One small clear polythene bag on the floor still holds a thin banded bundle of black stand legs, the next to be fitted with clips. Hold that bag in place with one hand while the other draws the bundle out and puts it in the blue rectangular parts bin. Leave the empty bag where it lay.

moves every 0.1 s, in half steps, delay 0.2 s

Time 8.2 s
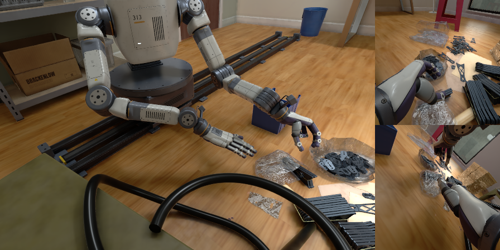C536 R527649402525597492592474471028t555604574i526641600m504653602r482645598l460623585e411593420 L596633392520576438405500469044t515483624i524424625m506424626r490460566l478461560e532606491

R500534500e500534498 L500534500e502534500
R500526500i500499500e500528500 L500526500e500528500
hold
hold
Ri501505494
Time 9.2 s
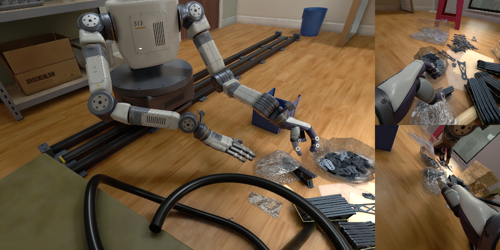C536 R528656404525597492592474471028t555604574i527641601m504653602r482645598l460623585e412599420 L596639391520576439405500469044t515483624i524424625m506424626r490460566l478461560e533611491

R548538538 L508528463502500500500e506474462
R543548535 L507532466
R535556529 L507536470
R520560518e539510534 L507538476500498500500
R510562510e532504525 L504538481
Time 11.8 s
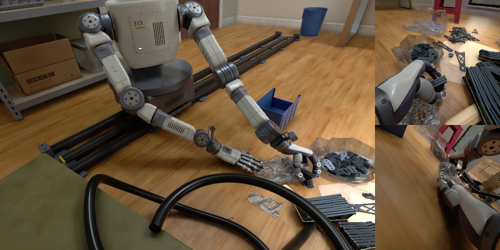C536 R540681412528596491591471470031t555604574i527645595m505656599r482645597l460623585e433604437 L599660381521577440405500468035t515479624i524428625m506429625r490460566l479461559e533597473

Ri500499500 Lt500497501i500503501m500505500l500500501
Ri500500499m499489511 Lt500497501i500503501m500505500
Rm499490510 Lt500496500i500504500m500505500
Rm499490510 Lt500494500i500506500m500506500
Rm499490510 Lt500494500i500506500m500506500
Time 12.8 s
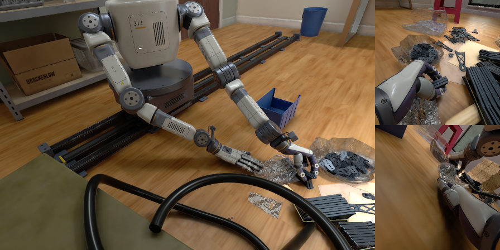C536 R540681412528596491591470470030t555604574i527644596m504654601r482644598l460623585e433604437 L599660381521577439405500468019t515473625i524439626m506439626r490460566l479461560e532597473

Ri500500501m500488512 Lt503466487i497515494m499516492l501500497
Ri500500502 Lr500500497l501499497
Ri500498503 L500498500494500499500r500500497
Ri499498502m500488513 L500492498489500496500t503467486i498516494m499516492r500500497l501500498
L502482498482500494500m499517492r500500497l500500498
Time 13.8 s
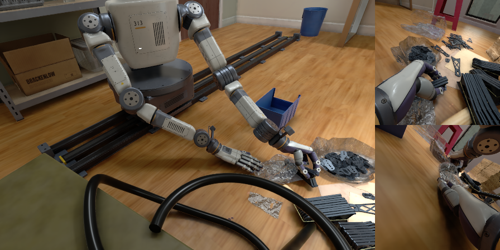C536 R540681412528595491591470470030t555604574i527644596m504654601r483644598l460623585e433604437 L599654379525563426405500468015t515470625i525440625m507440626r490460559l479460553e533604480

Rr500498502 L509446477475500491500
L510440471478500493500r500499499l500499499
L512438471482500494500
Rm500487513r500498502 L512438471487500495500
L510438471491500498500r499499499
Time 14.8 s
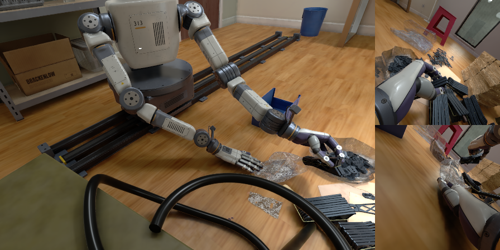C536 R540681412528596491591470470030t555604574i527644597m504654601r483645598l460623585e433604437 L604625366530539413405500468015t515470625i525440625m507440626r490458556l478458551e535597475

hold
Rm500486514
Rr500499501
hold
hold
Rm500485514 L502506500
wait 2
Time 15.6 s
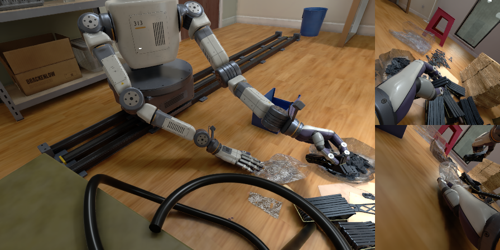C536 R540681412528595491591470470030t555604574i527644597m504654601r482644598l460623585e433604437 L604623365530539413405500468015t515470625i525440625m507440626r489458556l478458551e535597474

hold
Rr499499501 L501500520500492502500
Rm500485514 L500500547501484506500
L502498573502476510500e499546549
Rr500500501 L505498585502472510500
L505494595503468512500
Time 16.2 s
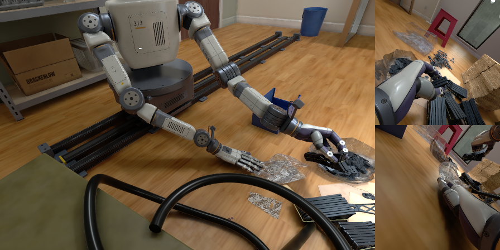C536 R540681412528595491591470470030t555604574i527644597m504654601r482644598l460623585e433604437 L604623371534540415408498462015t515470625i525440625m507440626r489458556l478458551e535602480

L505496603503464512500
Rr500499500 L506494609503462514500
Rm500484514 L506496609503462514500
Rr500500499 L506494609503462514500e491524535
Rm500485514r500499500 L508494607503462512500e495520532
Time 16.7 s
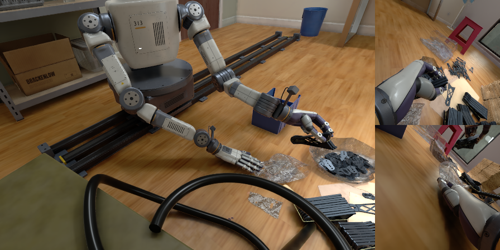C536 R540681412528595491591470470030t555604574i527644597m504653602r482644599l460623585e433604437 L607621399554547430425490435015t515470625i525440625m507440626r489458556l478458551e532612491

Rm500485514 L508494609503460512500e494518528
Rr501499499 L508494609503462514500e491516525
Rr501499498 L508494609503462514500e493512522
Rr501500497 L510494608503460514500e497510521
Rr500502494 L510494608503460514500
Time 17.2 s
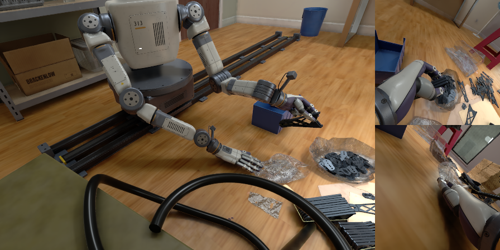C536 R540681412528595491591470470030t555604574i527644597m505653602r482644599l460623585e433604437 L609619426567555450449484415015t515470625i525440625m507440626r489458556l478458551e530616498

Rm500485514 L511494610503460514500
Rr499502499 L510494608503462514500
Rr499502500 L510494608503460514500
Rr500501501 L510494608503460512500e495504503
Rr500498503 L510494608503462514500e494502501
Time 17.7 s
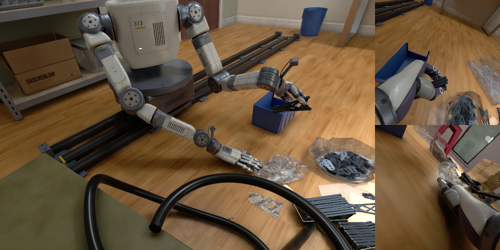C536 R540681412528595491591470470030t555604574i527644597m504654602r482646594l460623585e433605437 L611618450572563471477482404015t515470625i525440625m507440626r489458556l478458551e530618503

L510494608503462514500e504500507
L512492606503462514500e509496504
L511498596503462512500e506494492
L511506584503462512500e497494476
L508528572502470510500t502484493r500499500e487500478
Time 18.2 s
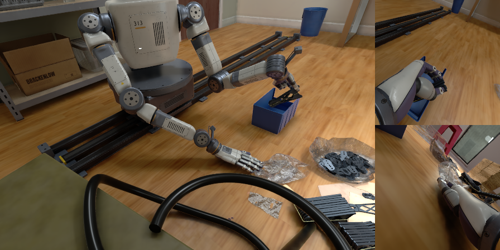C536 R540681412528595491591470470030t555604574i527644597m505654602r482645597l460623585e433604437 L613616478570571495511483402000t516455620i523448623m506449622r489458556l478458551e530618503

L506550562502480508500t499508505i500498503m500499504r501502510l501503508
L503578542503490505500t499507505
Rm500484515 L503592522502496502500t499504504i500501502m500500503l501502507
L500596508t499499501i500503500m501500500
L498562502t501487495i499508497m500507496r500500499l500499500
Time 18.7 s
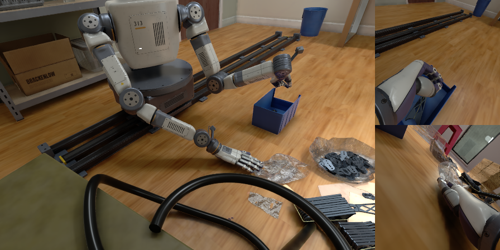C536 R540681412528595491591470470030t555604574i527644597m504654601r482645597l460623585e433605437 L615627493565576509530486405000t515459624i524446626m506449626r490460565l479461558e526620503

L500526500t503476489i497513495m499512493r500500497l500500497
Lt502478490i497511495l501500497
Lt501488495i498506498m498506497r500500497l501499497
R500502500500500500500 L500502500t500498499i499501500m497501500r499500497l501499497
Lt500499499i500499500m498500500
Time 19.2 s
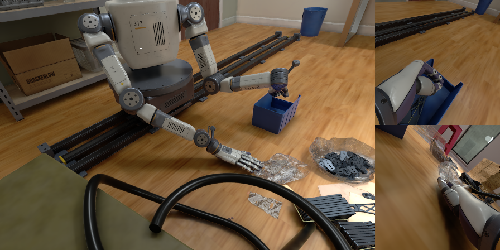C536 R540681412528595491591470470030t555604574i527644597m504654601r482645597l460623585e433605437 L615637494565576509530486405000t516456623i524450625m508450625r491460563l479461556e523621504

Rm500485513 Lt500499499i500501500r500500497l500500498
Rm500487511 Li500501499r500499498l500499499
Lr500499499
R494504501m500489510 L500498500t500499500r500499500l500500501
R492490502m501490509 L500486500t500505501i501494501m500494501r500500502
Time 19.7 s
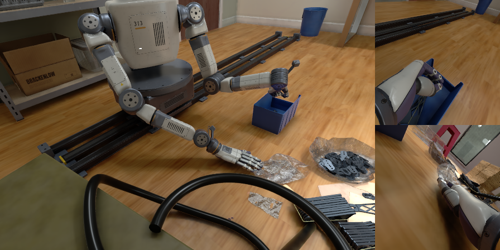C536 R541680411531595490590468471028t555604574i527644597m504649607r482645597l460623585e432605438 L615637494565576509530486405000t515458623i524449625m506450625r490459559l479459554e523621504

R493470504 L500470500t500515501i501486501m500488501r500502503l501502503
R493446506m501495504 L500454500t500520501i500486501m500484501r500502504l500502503
R489428507m500498501 L498444500t500516500i500485500m500483500l500501503
R481418508m500508493 L496434501i499491499m500489499r500500502
R472420512m500509491 L492432502r500500502l501500502
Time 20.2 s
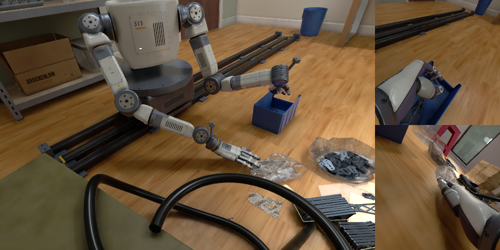C536 R540673412529595490590470470023t555604574i527644597m505641614r482645597l460623585e426604432 L615631494565576509530486405022t515473625i524436626m506436626r490461563l479461557e525620503

R466422514m500510491 L488434503m500499500
R463430517m500506493 L486440503r500499501
R464440514 L487448505r500499501e501490477
R468448513 L487454505e493490469
R472456512 L488460503e491490467
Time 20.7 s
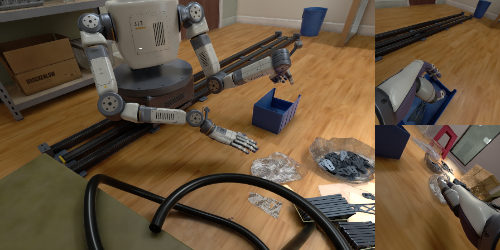C536 R531653416528595490591470470029t555604574i527644597m505652603r482645597l460623585e413602424 L612614495565576509530486405035t515479624i524428625m506429625r490460565l479461559e528618500

R478464511 L490468502e495492477
R487480505 L494482501e497496486
hold
hold
hold
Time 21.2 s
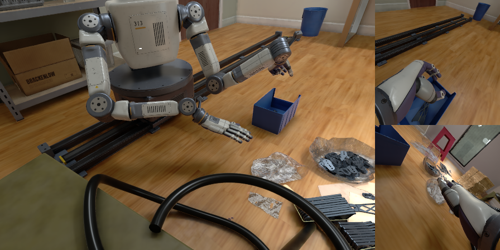C536 R527646418528595491591470470029t555604574i527644597m505653602r482645597l460623585e408601421 L610607495565576509529486405035t515479624i524428625m506429625r490460566l479461559e526616495

hold
hold
L500498500
R500500498 L500496500
hold
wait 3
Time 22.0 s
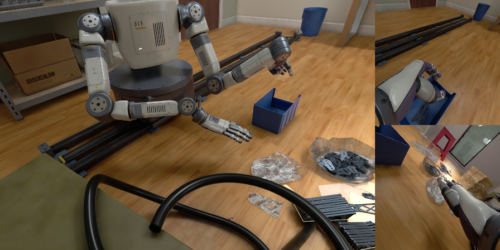C536 R527646418528595491591470470029t555604574i527644597m505653602r482645597l460623585e408601421 L610607495565576509530486405035t515479624i524428625m506429625r490460566l479461559e526616495

hold
hold
hold
hold
hold
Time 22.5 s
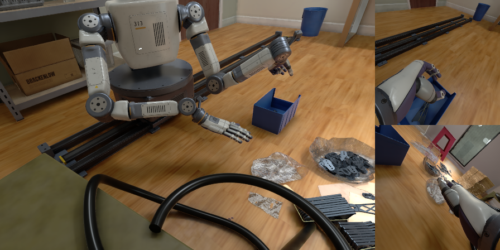C536 R527646418528595491591470470029t555604574i527644597m505653602r482645597l460623585e408601421 L610607495565576509530486405035t515479624i524428625m506429625r490460566l479461559e526616495

hold
hold
hold
hold
hold
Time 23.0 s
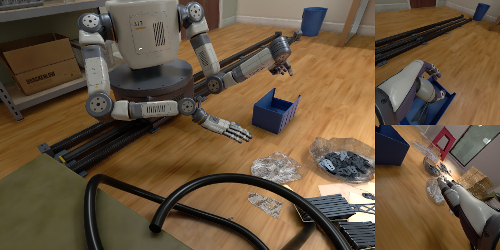C536 R527646418528595491591470470029t555604574i527644597m505653602r482645597l460623585e408601421 L610607495565576509530486405035t515479624i524428625m506429625r490460566l479461559e526616495

done
